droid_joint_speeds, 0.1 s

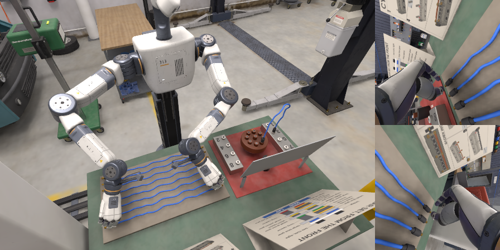R joints 91 60 -117 86 39 -54 50, 621 -491 63, -4 -49 -87, 100 -8 0, 9, tips 15 30 124, 15 64 125, 7 43 74, -10 40 66, -22 39 60. L joints 67 -6 -80 58 18 -89 48, 660 -26 65, 5 51 -86, -100 9 0, 8, tips 15 -30 124, 15 -64 126, 7 -43 74, -10 -40 66, -22 -39 59. Torso joints 789. Base. Camera 1010 -290 902, -63 26 -73, 41 91 -4

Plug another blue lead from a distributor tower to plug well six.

[0.00, 0.00, 0.00, 0.00, 0.00, 0.00, 0.00, 0.91, 0.000, 0.000, 0.000, 0.000, 0.000, 0.000, 0.000, 0.000, 0.000, 0.000, 0.000, 0.000, 0.000, 0.000, 0.000, 0.00, 0.00, 0.00, 0.00, 0.00, 0.00, 0.00, 0.91, 0.000, 0.000, 0.000, 0.000, 0.000, 0.000, 0.000, 0.000, 0.000, 0.000, 0.000, 0.000, 0.000, 0.000, 0.000, 0.000, 0.000, 0.000, 0.00]
